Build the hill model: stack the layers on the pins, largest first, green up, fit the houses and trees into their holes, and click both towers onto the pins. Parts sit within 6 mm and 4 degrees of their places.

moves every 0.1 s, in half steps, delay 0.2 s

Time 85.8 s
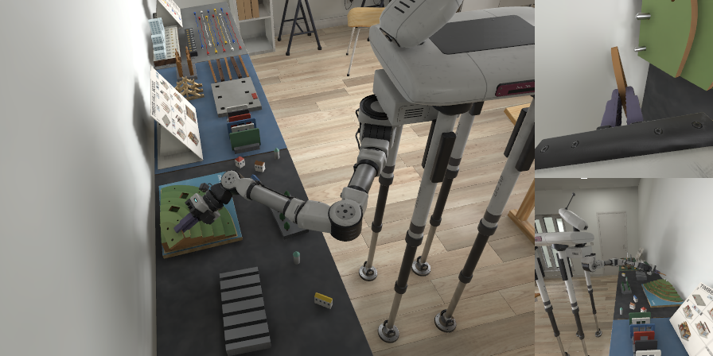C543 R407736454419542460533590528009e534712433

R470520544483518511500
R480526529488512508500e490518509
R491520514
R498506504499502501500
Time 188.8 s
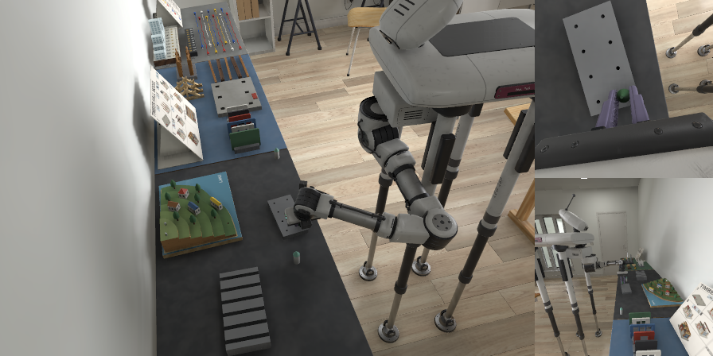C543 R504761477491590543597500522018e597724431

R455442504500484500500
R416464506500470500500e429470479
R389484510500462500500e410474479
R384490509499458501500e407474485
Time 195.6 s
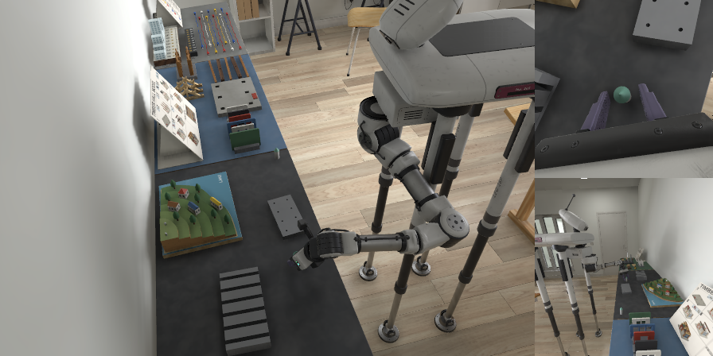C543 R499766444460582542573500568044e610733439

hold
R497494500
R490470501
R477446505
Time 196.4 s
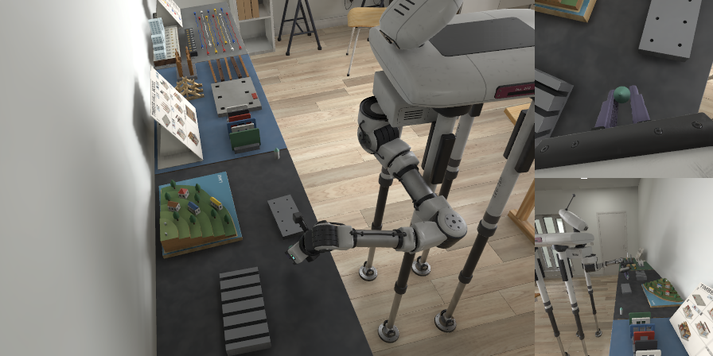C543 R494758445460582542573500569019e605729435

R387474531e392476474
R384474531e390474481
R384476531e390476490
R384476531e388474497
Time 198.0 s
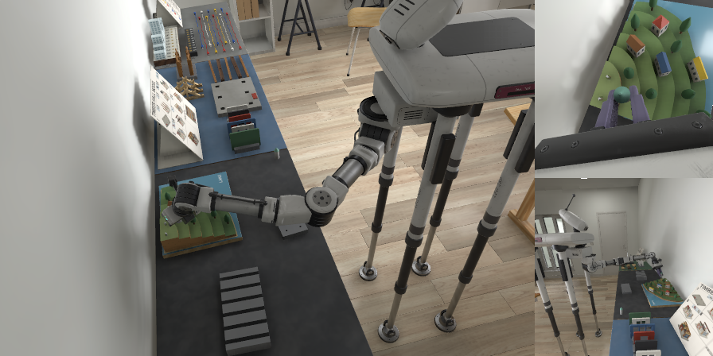C543 R402737470461581544573499568019e515706445

R483526499
hold
hold
hold
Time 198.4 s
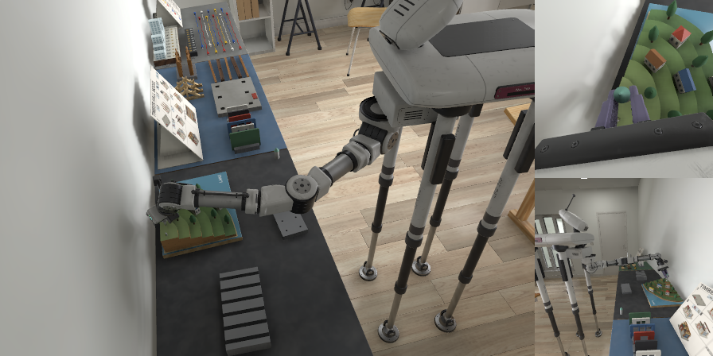C543 R391740473460581543573499569019e505705454

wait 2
R499508501499500499500
R497514500
R496518501
R499516499
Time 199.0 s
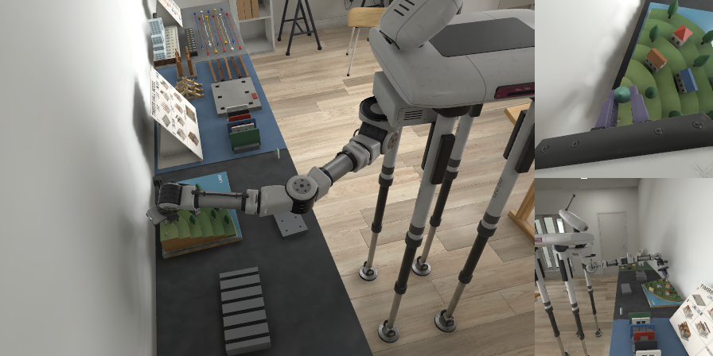C543 R391741473460581543573500569019e505705454

R501516501
R500516500
R500518500
R500516500
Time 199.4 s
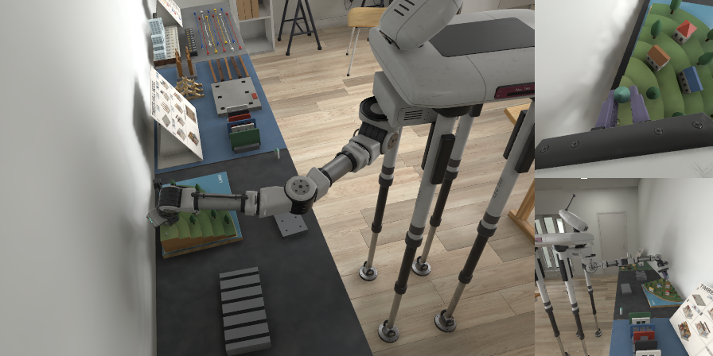C543 R391744473460581543573500569019e504707455

R500516500
R500520500
hold
hold
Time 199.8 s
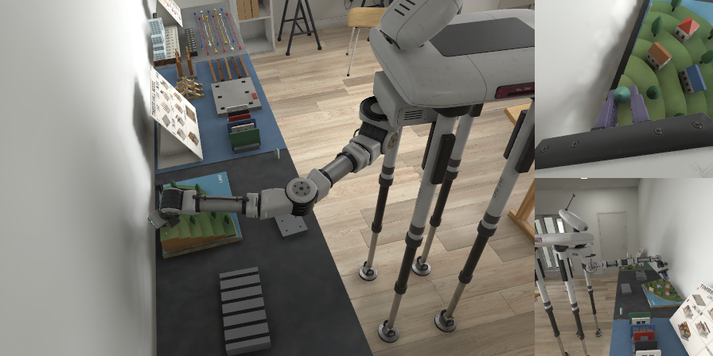C543 R391746473459581543573500569019e505708454

R499512499
R499506499
R499500499
R499496499
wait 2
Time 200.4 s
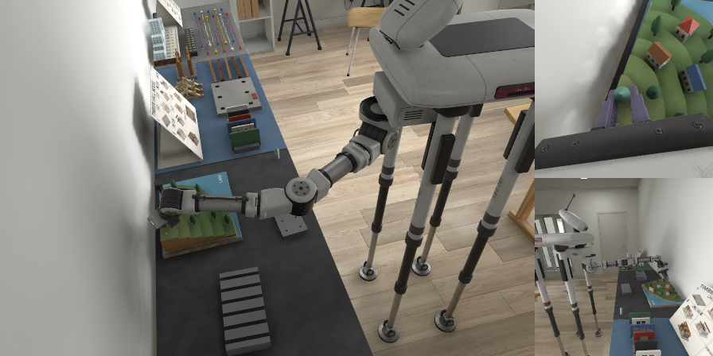C543 R391746473460581542573500569019e504708455

R500500500
hold
hold
hold
R500500500500500500510
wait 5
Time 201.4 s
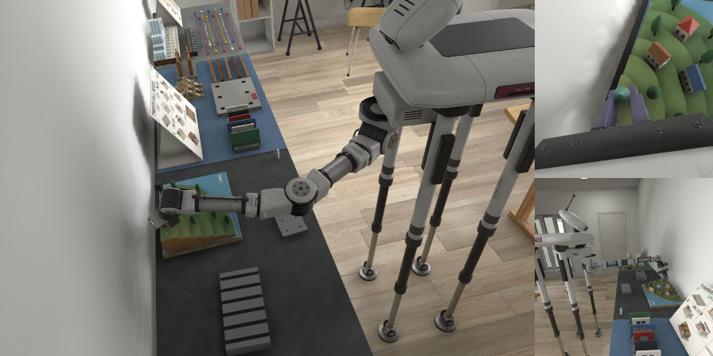C543 R391746473460581542573500569020e504708454

R501488499
R502458496
R503424494
R503398494
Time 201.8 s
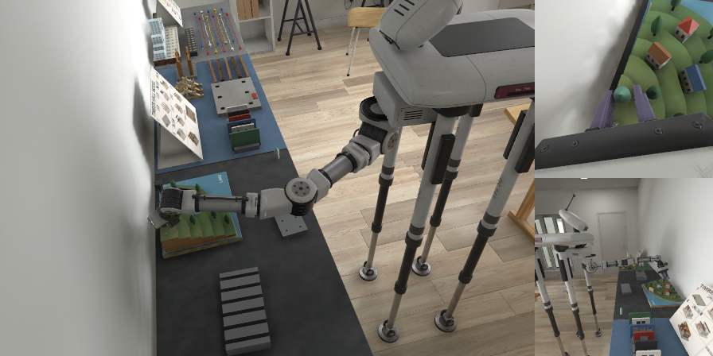C543 R391745473460581542573500569029e504708454

R512400508500502500500e501446499
R532420535500508500500
R556456560500514500517
R570490577500518500500
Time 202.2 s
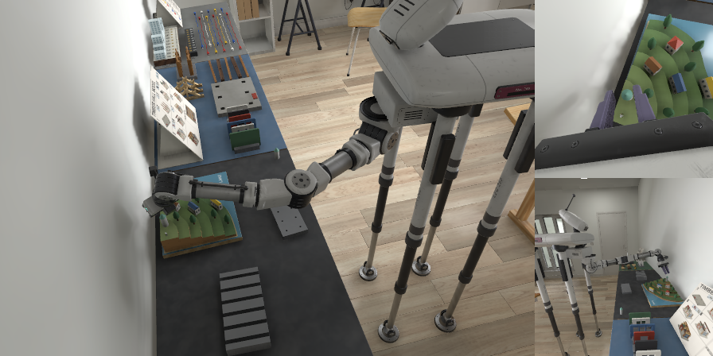C543 R392727473460581543573500568029e504699455

R577516584500520500500e544526457
R578526588501520499500e544526462
R578530588501520499500e537524469
R577530587501520499500
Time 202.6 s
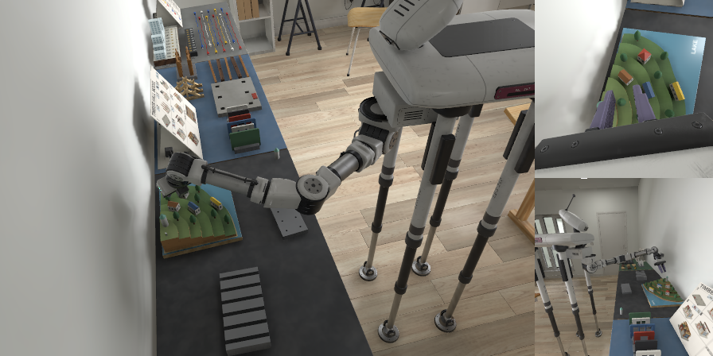C543 R405723487465582546580501560029e512700447

R579528585501520499500
R579528585501520499500e522526485
R580528587500520500500e519522488
R578530588500520500500e516522491
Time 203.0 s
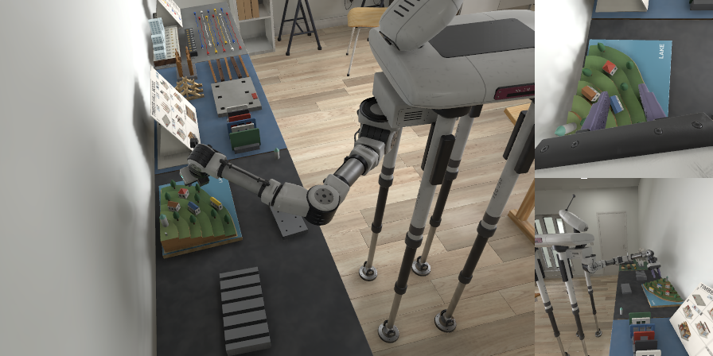C543 R421729504471582550587501549046e519705441

R579528585503518500500e513524493
R577528584501518499500e504518499
R579528585501520499500e503520500
R579528585500520500500e494514505
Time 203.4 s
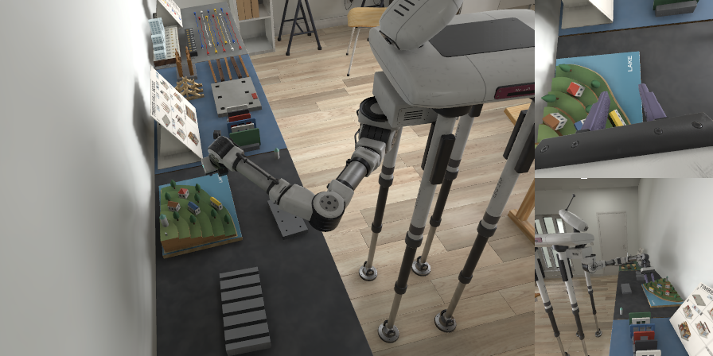C543 R437734521477581553593501538046e522709439

R579526585500520500500e490516509
R579528585500520500500e487514509
R577526584501520499500
R579528583501518499500
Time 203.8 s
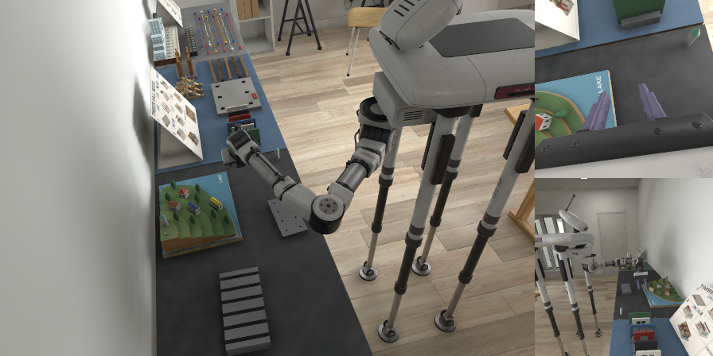C543 R453740538485582556597501525046e522712440

R577524584501518499500
R579526583500518500500e468506527
R577528581500520500500e465504530
R573526577500518500500e462506535
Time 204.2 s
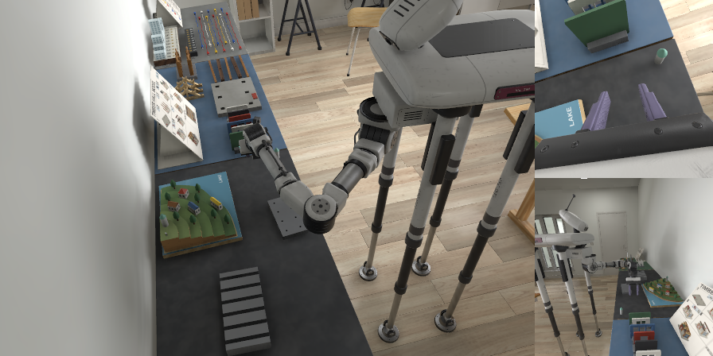C543 R469745555492581558599501512046e517715444

R562526568500516500500e465512532
R545530549500510500500e475514526
R527528529500506500500e487514515
R514518512e495508507
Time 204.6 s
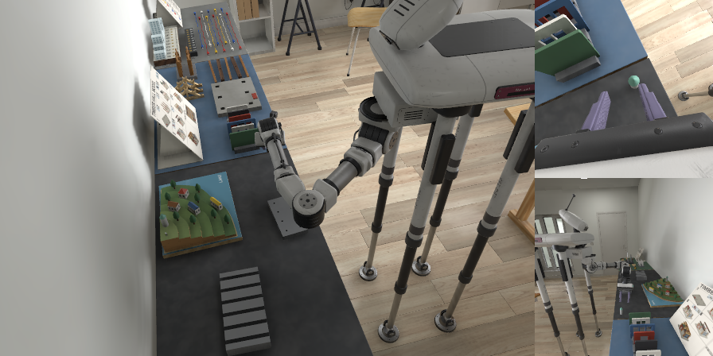C543 R483751570499582558600501500046e510717450

hold
hold
hold
hold
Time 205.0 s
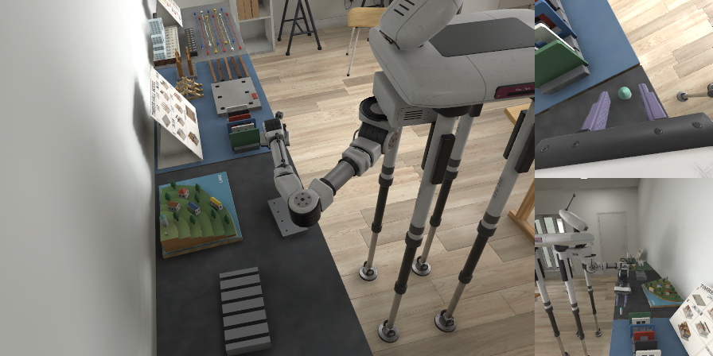C543 R487755574501582558600501497046e508718453

R497524506
R495550510
R497558508501500499500
R498548504
R499528501
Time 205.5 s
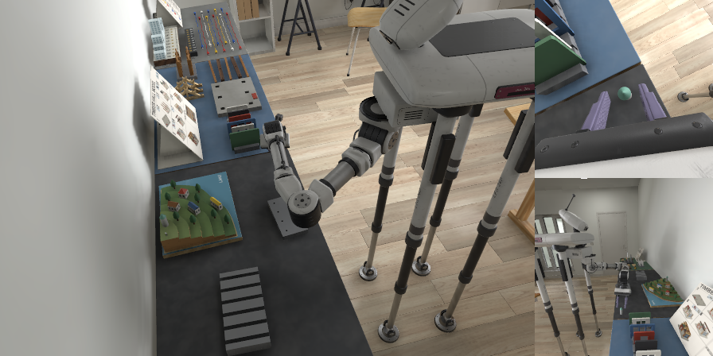C543 R486759575501582558600501497046e508721453

hold
hold
R501498499500500500460
R501500499500500500460
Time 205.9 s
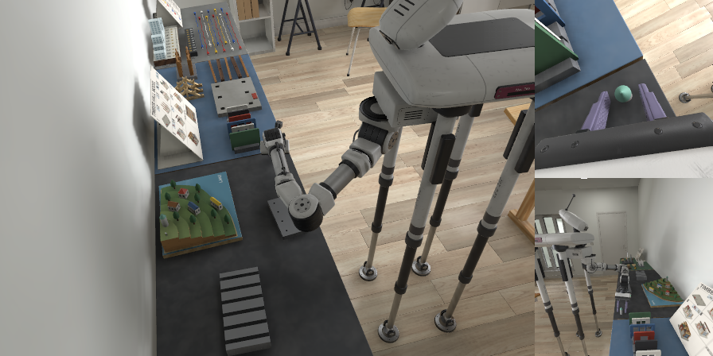C543 R486766576501581558600500497046e509725454

R500500500500500500460
R500500500500500500460
hold
R500500500
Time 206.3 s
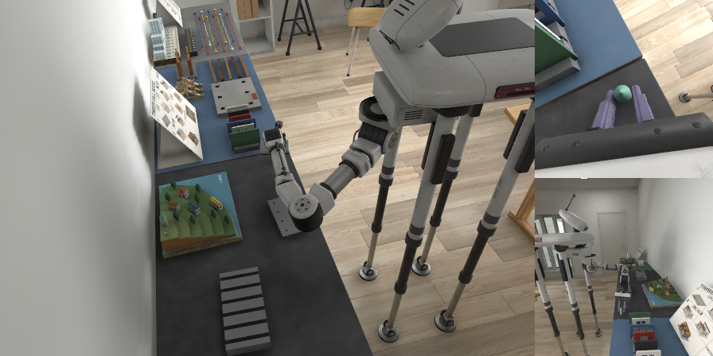C543 R486766576501581558600500497021e509725454

R500494500
R500468497e494476497
R502436493500498500500e495460491
R507410478500492500500e505450482
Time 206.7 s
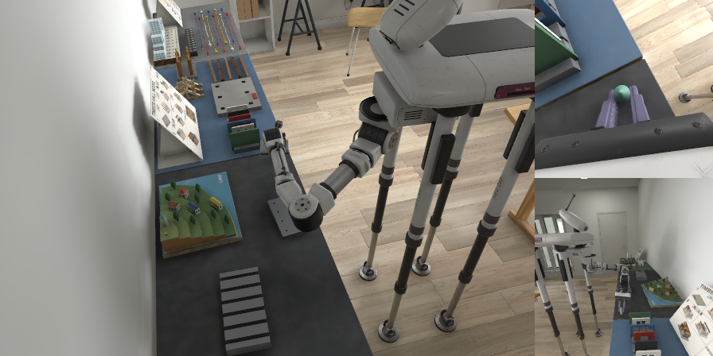C543 R486765575501581558600500497019e509725454

R510398464500488500500e520448468
R513394452500484500500e530446462
R511394449500482500500e533448465
R501400442500478500500e543450458
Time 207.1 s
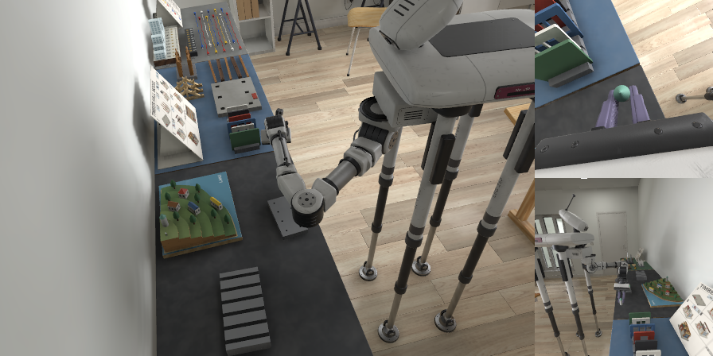C543 R488747570498581558600501503019e510716450

R486406434501474499500e548454461
R468418424501470499500e556460457
R454430417501466499500
R441442413500462500500
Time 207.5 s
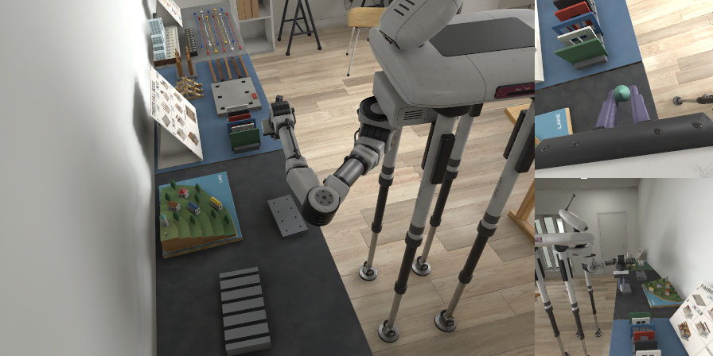C543 R487727558488581557598500520019e518705442

R433450409500460500500
R427460409500460500500e545478478
R423466408500460500500e540474482
R422470409500460500500e530476489
